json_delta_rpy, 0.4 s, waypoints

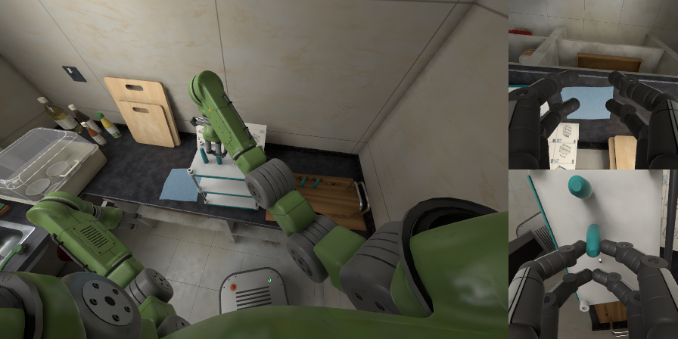R 564 51 395, -1 1 -100, 89 -45 -1, 11, tips 18 -13 147, 18 14 147, -18 5 144, -18 -8 145. L 398 434 247, 22 -6 -97, 26 96 0, 32, tips 18 24 146, 18 -24 147, -18 -24 146, -18 24 146. Base. Camera 105 -9 897, 57 -9 -81, -16 -99 0

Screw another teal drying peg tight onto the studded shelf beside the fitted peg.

{"right": {"position": {"x": 6.7, "y": -2.0, "z": 3.3}, "rotation": {"roll": -0.1, "pitch": 0.1, "yaw": 23.2}, "grip": 0.12, "thumb": {"thumb_x": 0.0, "thumb_y": -2.9, "thumb_z": 0.4}, "index": {"index_x": 0.0, "index_y": 1.9, "index_z": 0.2}, "middle": {"middle_x": 0.0, "middle_y": 2.3, "middle_z": 0.2}, "ring": {"ring_x": 0.0, "ring_y": -2.7, "ring_z": 0.4}}, "left": {"position": {"x": 0.0, "y": -0.2, "z": 0.1}, "thumb": {"thumb_x": 0.0, "thumb_y": 0.1, "thumb_z": 0.0}, "index": {"index_x": 0.0, "index_y": -0.1, "index_z": 0.0}, "middle": {"middle_x": 0.0, "middle_y": -0.1, "middle_z": -0.1}, "ring": {"ring_x": 0.0, "ring_y": -0.5, "ring_z": 0.1}}, "base": {"forward": 0.0, "left": -0.1, "turn_left": 0.0}}
